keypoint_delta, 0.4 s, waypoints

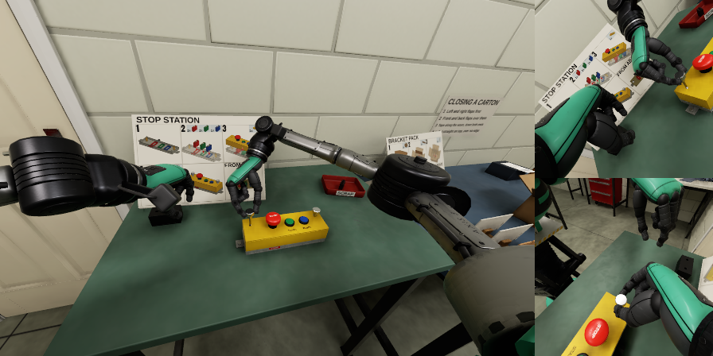R -29 312 338, 27 85 -46, -91 6 -41, 7, tips 15 31 124, 15 62 125, 7 45 63, -10 42 56, -22 42 51. L -171 269 301, 1 97 26, -21 26 -94, 16, tips 15 -25 124, 15 -69 125, 6 -44 74, -10 -40 66, -21 -39 60. Base. Camera 1298, 3 53 85, 100 -5 0

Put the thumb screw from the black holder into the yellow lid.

R500502499493501498506500504t503519493i503481493m500500500r500500500l500500500 L500500500499501496501499504t500500500i499500500m500500499r500500500l501500500
